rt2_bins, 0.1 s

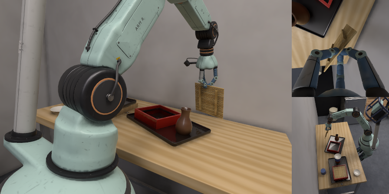R 578 -85 215, 25 -8 -97, 94 -23 26, 1, tips 0 -12 144, 6 4 143, -6 3 143. Base. Camera -291 -330 355, 80 55 -25, 58 -81 8

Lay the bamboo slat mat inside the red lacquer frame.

0 122 145 130 127 127 120 255 128 128 128 128 128 128 128 128 128 128 128 128
